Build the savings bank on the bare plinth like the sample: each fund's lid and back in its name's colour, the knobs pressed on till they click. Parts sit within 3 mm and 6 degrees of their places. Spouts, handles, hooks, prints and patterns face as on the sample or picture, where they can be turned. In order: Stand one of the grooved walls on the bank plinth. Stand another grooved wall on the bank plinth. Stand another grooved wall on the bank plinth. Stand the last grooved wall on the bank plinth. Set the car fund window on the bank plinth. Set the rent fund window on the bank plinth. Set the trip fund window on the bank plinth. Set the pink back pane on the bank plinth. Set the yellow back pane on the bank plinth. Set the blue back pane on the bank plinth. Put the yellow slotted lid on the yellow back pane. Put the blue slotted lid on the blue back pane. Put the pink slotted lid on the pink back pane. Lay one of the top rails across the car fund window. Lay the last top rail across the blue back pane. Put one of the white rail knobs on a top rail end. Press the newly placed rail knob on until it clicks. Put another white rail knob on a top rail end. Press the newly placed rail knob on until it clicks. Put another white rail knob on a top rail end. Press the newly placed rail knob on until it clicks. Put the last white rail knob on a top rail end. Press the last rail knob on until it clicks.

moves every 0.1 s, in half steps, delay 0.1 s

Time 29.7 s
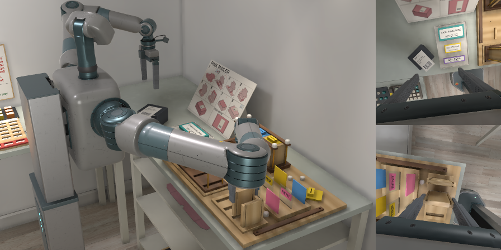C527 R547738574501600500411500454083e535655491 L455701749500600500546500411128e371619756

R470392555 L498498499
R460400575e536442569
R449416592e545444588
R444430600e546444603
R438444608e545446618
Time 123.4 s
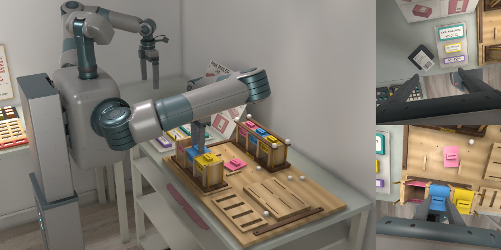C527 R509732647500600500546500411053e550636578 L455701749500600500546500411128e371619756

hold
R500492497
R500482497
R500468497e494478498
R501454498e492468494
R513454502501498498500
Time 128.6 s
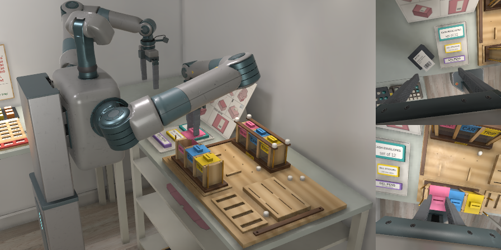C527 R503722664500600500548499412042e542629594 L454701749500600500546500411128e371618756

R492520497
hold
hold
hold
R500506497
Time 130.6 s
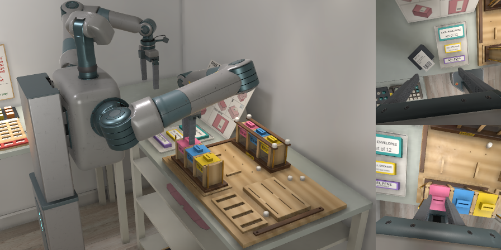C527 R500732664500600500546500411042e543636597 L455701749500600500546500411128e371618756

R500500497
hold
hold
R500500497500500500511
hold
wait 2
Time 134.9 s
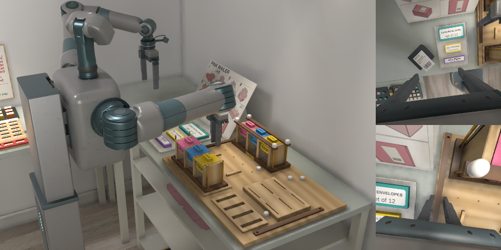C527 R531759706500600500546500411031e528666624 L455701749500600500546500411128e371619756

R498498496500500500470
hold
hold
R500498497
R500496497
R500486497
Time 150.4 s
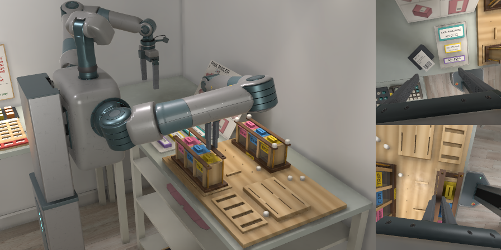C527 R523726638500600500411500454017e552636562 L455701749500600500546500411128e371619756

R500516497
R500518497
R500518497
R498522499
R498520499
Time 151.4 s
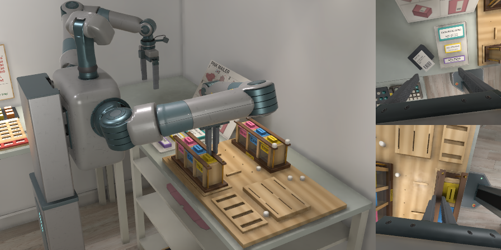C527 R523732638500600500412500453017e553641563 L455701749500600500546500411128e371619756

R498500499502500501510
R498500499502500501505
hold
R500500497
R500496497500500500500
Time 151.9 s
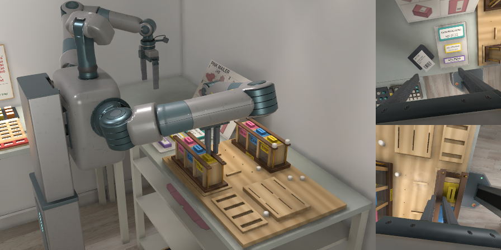C527 R523733639500600500412500453022e553641563 L455701749500600500546500411128e371619756

R500486497
R500474497
R502462497
R511456496500498500500
R534464495500494500500
R560480492500490500500e499494477
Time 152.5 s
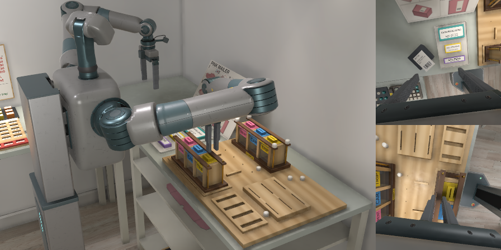C527 R523727638500600500412500453022e553638561 L455701749500600500546500411128e371619756

R592500491500486500500
R616514488500482500512
R626522488500480500500
R624528487501480498500
R608526488501482498500
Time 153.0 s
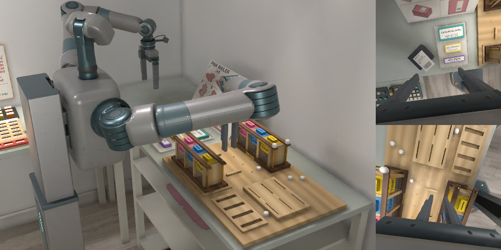C527 R542727637499600500417499444034e553640555 L455701749500600500546500411128e371619756

R594526490501484498500
R596526491500484497500e503522502
R604530490500482497500
R618536488500480497500
R626540488501480498500
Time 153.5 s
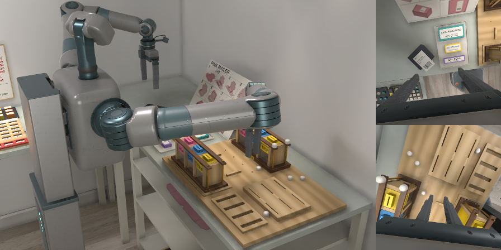C527 R565733635499600500425499434034e554646553 L454701749500600500546500411128e371619756

R631544487501478498500
R631544487501478498500
R628546488500478497500
R626546488500480497500
R617546490500480497500
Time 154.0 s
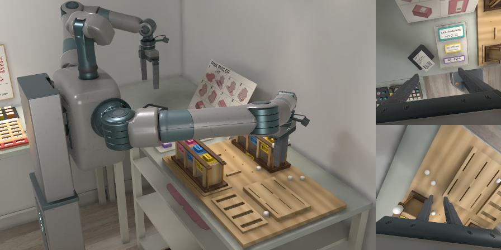C527 R592742633499600500437499423034e555656559 L455701749500600500546500411128e371619756

R604542490501484498500
R578536493502488497500
R551524495501492496500
R524514498
R508504499500498497500
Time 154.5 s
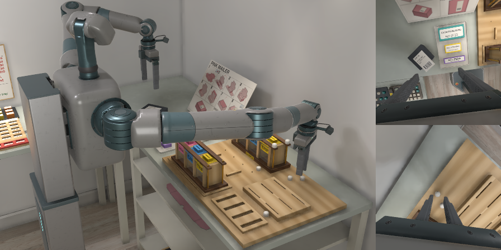C527 R613751631499600500446499416034e554666572 L455701749500600500546500411128e370619756

R501500498
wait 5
R498498496
hold
hold
R496504495
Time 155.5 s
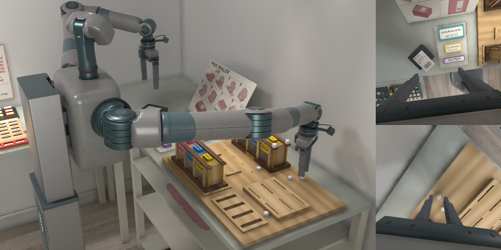C527 R614752631500600499446500416034e553667573 L455701749500600500546500411128e371619756

R496514495
R498526493
R498532496502500501500
R498530496
R497524498
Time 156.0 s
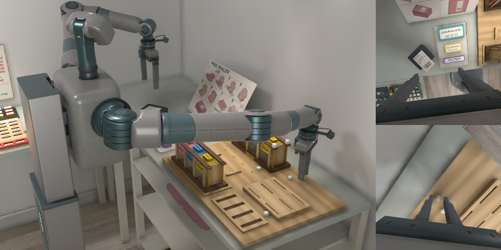C527 R614756631500600500446500416034e553669573 L455701749500600500546500411128e371619756

R500514497
hold
hold
R497498498500500500466
hold
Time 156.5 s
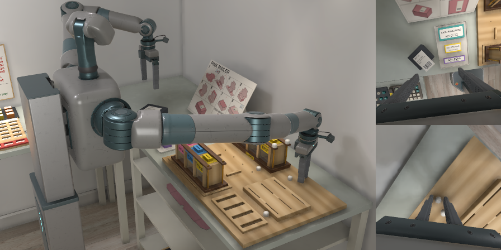C527 R614759631500600500446500416032e553672574 L455701749500600500546500411128e370619756

hold
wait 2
R498486496
R495474496
R482454494
R461440489
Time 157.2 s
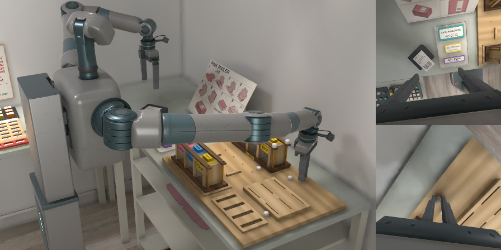C527 R613757631500600500446500416019e553671574 L455701749500600500546500411128e371619756

R431430482e514434421
R405428477e511434408
R386432476e505434409
R377438474
R376444473
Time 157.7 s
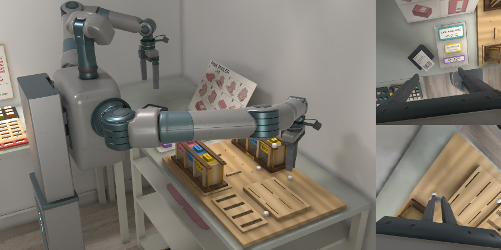C527 R597743628501600500446501416019e555658557 L455701749500600500546500411128e370619756

R374448472
R371452472
R369454473
R369456473
R370460471e490466463
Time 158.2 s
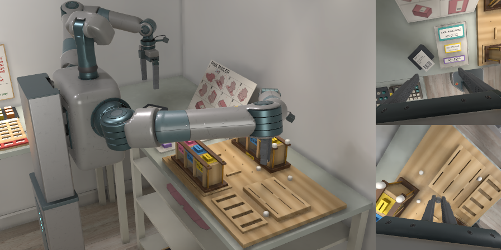C527 R571733622501600500446501416019e554648541 L455701749500600500546500411128e371619756

R370462471
R369466473
R367468471
R367470471
R369476473e496476502
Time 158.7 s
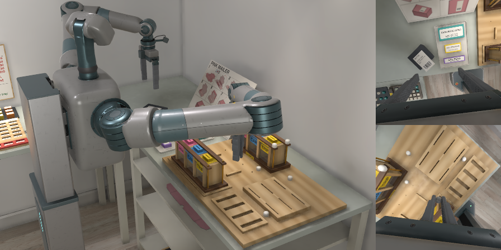C527 R540725616501600500446501416019e552641533 L455701749500600500546500411128e371619756

R373482473e497476510
R389494478e500482517
R410506481
R444516488
R472520491
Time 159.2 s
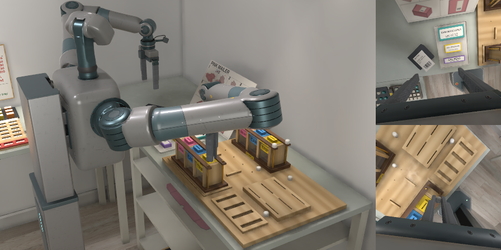C527 R520724612500600500446500416019e551637535 L454701749500600500546500411128e371619756

R491516496
hold
R497502498
hold
hold
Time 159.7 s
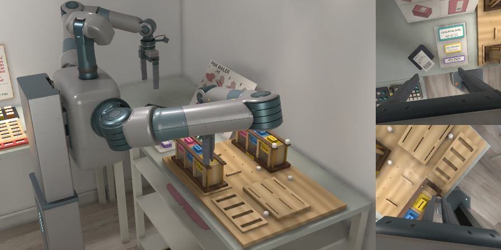C527 R518726612500600500446500416019e552639536 L455701749500600500546500411128e371619756

hold
hold
hold
R501500498
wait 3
R500504497
R500508497
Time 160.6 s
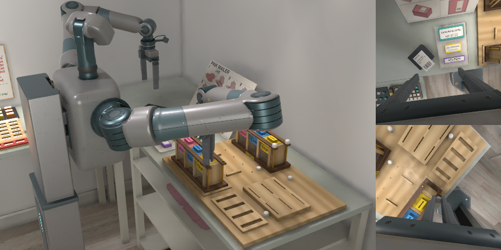C527 R518726612500600500446500416019e552639537 L455701749500600500546500411128e371619756

R500512497
R501512498
R501514498
R500512497
R500510497
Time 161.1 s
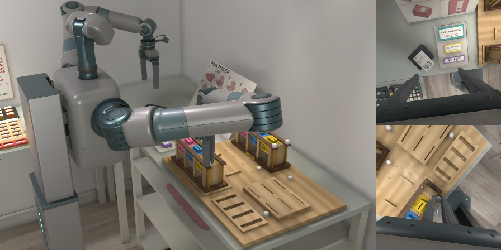C527 R518729612500600500446500416019e552641537 L455701749500600500546500411128e371619756

hold
hold
hold
R498498499501500498510
R498498499501500498508
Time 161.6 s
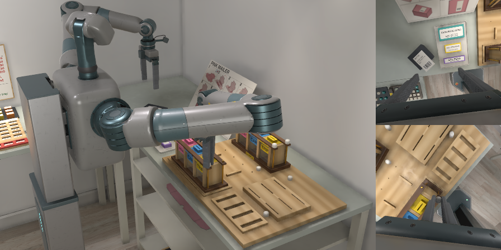C527 R518730612500600500446500416019e553642537 L455701749500600500546500411128e371619756

hold
hold
R498498496
R498490496
R498480496
R498472499
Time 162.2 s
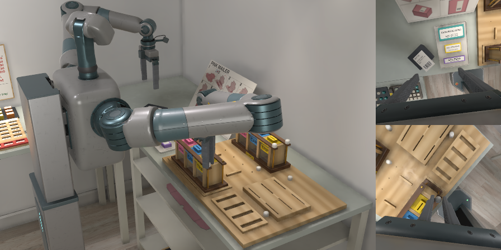C527 R518729612500600500446500416027e552642537 L455701749500600500546500411128e371619756

R498472499
R498480499
hold
hold
R500498497500500500473
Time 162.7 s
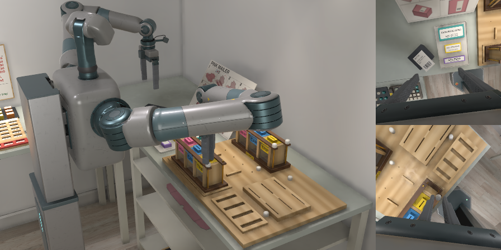C527 R518725612500600500446500416027e552639536 L455701749500600500546500411128e371619756

hold
hold
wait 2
R498504499
R498510499
R500514497
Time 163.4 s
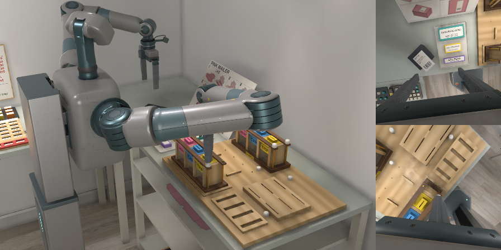C527 R518726612500600500446500416000e552639536 L455701749500600500546500411128e371619756

R500516497e501506506
R500518497
R500524497
R500528497
R500532497
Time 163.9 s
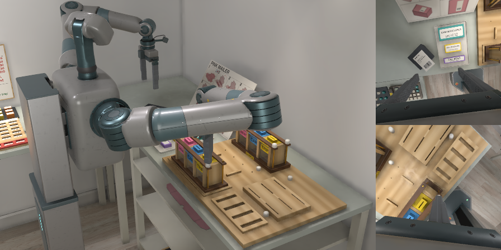C527 R518727612501600500446501416000e552639537 L454701749500600500546500411128e371619756

hold
hold
hold
R500522497
R500508497
R501488496499498502500
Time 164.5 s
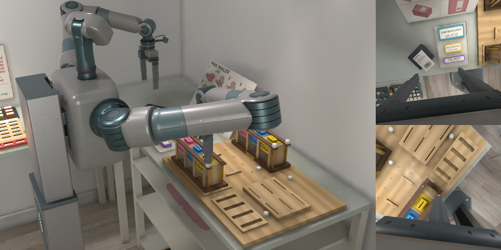C527 R518727612501600500446501416000e552640537 L454701749500600500546500411128e371619756

R505468494
R515462486500490500500
R526468475501482498500
R545492459500472500500e490506436
R562510449500464500534e487516426
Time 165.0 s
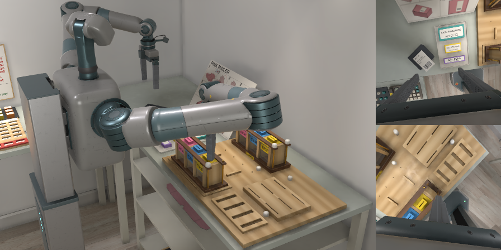C527 R521722610500600500452500412000e551637534 L454701749500600500546500411128e371619756

R573526442500458500500
R575536439500454500500
R575540439501454498500
R576544437501452498500
R576548437501452498500
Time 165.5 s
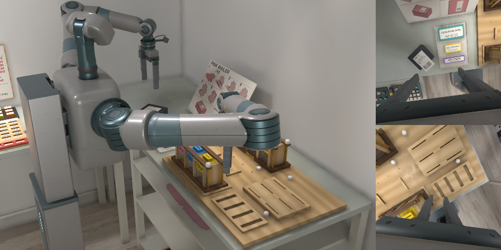C527 R536728598500600500482500402034e548643517 L455701749500600500546500411128e371619756

R578550438500452497500e480532446
R577554440498454499500e483530455
R577556440498454499500e484528461
R577558440500454500500e483530460
R577560440501454498500e483528463
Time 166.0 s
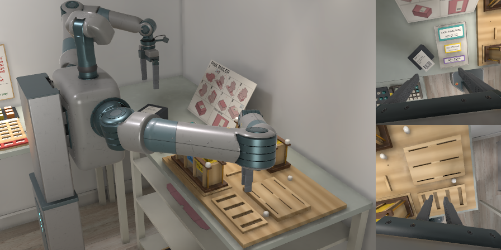C527 R553739585499600500516500401034e543651504 L455701749500600500546500411128e371618756

R570558442501456498500
R562552449500460497500
R547542460500470497500
R532528474500480497500
R515514486
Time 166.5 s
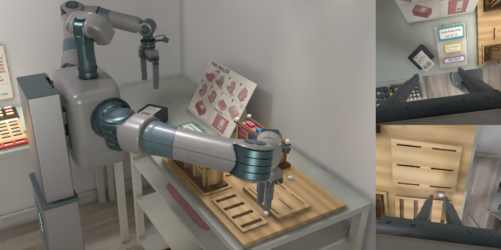C527 R567751575500600501544501410034e540656498 L455701749500600500546500411128e371619756

hold
R501500498
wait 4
R497498500
hold
hold
hold
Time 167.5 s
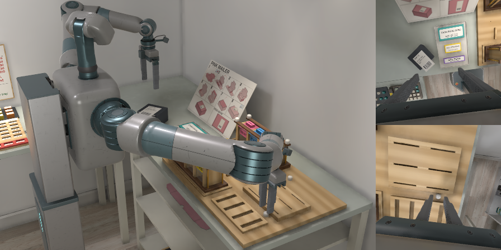C527 R568752574500600500546500411034e540657498 L455701749500600500546500411128e371619756

R497504500500498500500
R497512500
R497526500
R498534499
R498532499
R498524499
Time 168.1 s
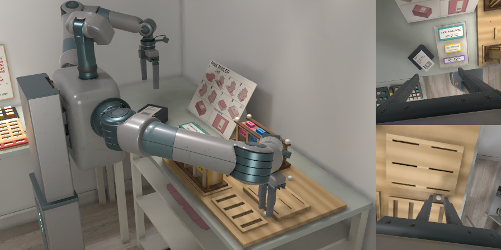C527 R568756574500600500547500412034e541659499 L455701749500600500546500411128e371619756

R498512499500500500500
R498506499
hold
R498500499500500500466
hold
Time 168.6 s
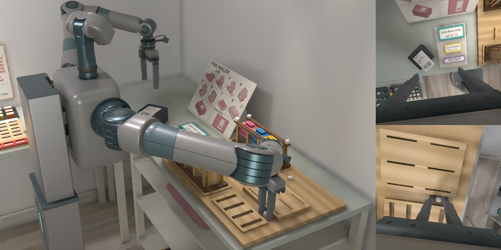C527 R568759574500600500547500412034e541660499 L455701749500600500546500411128e371619756

R498498499
hold
R498496499
R498486499
R497472500
R498444503e498472499
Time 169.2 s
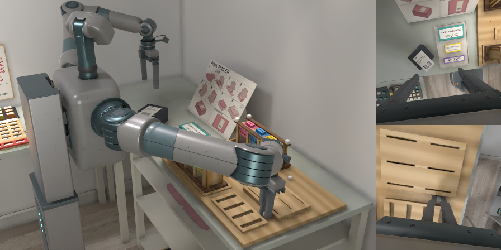C527 R568759574500600500547500412019e541660499 L455701749500600500546500411128e371619756

R492420507
R479402525
R461398546
R445406568
R432416582e526456556
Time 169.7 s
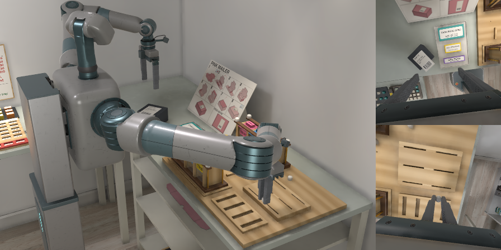C527 R565743578500600500547500411019e540653499 L455701749500600500546500411128e371619756

R425430591e531458573
R419440597e533458584
R416450600e534464592
R415458601e532466601
R415466601e530468611
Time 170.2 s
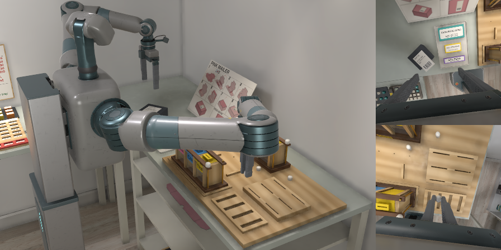C527 R550728597501600500547499412019e547644514 L455701749500600500546500411128e371619756

R419474599e526472613
R427486585e520482604
R443500567e515496583
R463512540e510506550
R481518519e507510525
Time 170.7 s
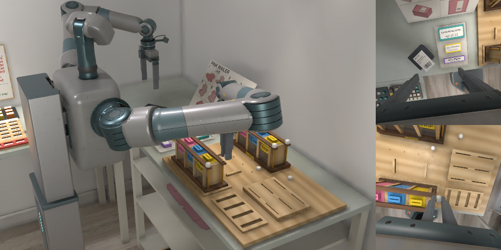C527 R534724617500600499547499412019e552639536 L455701749500600500546500411128e371619756

R495514504
R498508499
hold
hold
hold
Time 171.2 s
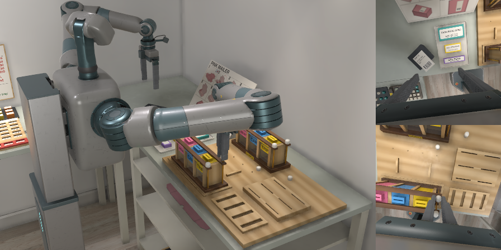C527 R532726620500600500547500411019e552640539 L455701749500600500546500411128e371619756

hold
hold
hold
R499498494
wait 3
R500500497
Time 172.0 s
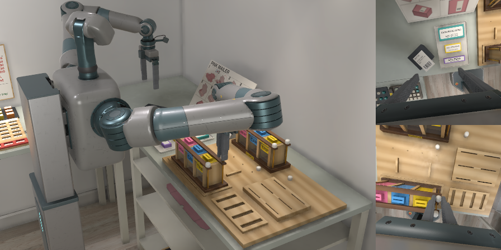C527 R532726619500600500547500412019e552640539 L455701749500600500546500411128e371619756

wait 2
R500504497
R500510497
R500514497
R500514497
R498512499
R498512499
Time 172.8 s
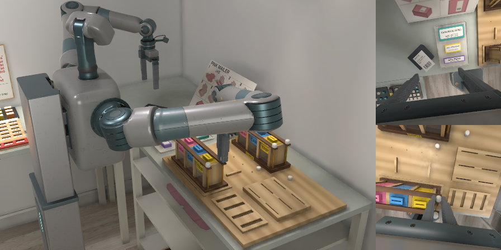C527 R532729619500600500547500412019e553642539 L455701749500600500546500411128e371619756

hold
hold
R500500497
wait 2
R500500497500500500510
R500500497500500500509
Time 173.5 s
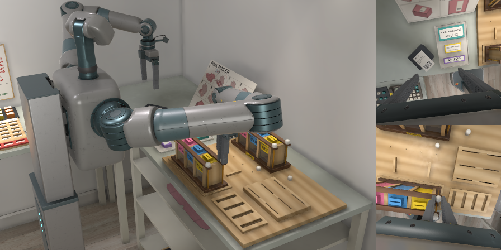C527 R532730619500600500547500412019e553643539 L455701749500600500546500411128e371619756

hold
hold
R500494497
R501484498
R503474500
R503470500
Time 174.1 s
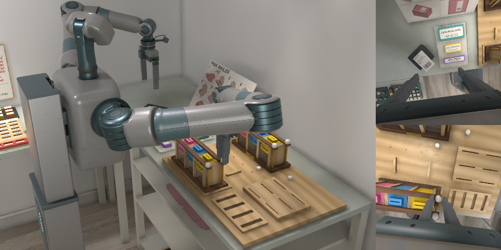C527 R532729619500600500547500412028e553642539 L455701749500600500546500411128e371619756

R502474501
R501484498
hold
hold
R500498497500502500473
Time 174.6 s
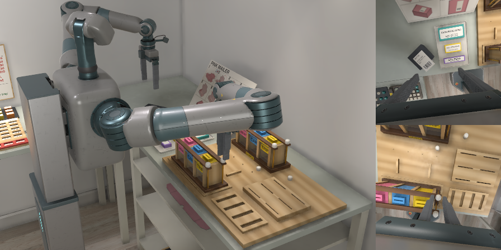C527 R533725620500600500547500412028e552640539 L455701749500600500546500411128e371619756

hold
hold
hold
R498502499
R498506499
R498512499
